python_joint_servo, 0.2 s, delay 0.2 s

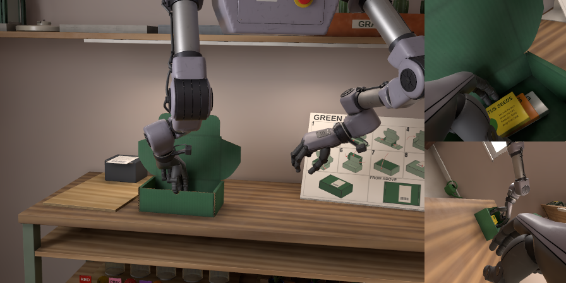R joints -50 15 129 67 -58 -110, 156 -155 134, 40 24 -89, -3 97 25, 26, tips 15 26 124, 22 67 125, 5 67 125, -11 40 66, -27 38 60. L joints -36 -1 111 23 -44 -30, 237 208 46, -3 -10 -99, -94 33 0, 68, tips 15 -5 124, 24 -88 125, 5 -88 125, -11 -40 62, -27 -37 57. Torso joints 623. Base. Camera -1378 348 495, 97 -14 -18, -14 -99 2
right.servo_j([-0.869, 0.266, 2.259, 1.163, -1.014, -1.918])
right.gripper.move(0.026)
right.move_thumb(0.015, 0.026, 0.124)
right.move_index(0.022, 0.067, 0.125)
right.move_middle(0.005, 0.067, 0.125)
right.move_ring(-0.011, 0.040, 0.066)
right.move_little(-0.027, 0.038, 0.060)
left.servo_j([-0.621, -0.017, 1.944, 0.403, -0.769, -0.530])
left.gripper.move(0.068)
left.move_thumb(0.015, -0.005, 0.124)
left.move_index(0.024, -0.088, 0.125)
left.move_middle(0.005, -0.088, 0.125)
left.move_ring(-0.011, -0.040, 0.062)
left.move_little(-0.027, -0.037, 0.057)
torso.move(0.623)
base.move(0.000, 0.000, 0.000)

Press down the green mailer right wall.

right.servo_j([-0.807, 0.127, 2.229, 1.047, -1.108, -1.938])
right.move_thumb(0.015, 0.027, 0.124)
right.move_middle(0.005, 0.067, 0.126)
right.move_ring(-0.011, 0.040, 0.067)
left.servo_j([-0.683, -0.019, 2.149, 0.364, -0.900, -0.464])
left.gripper.move(0.066)
left.move_thumb(0.015, -0.007, 0.124)
left.move_index(0.025, -0.088, 0.125)
left.move_middle(0.005, -0.087, 0.125)
left.move_ring(-0.011, -0.040, 0.065)
left.move_little(-0.027, -0.037, 0.059)
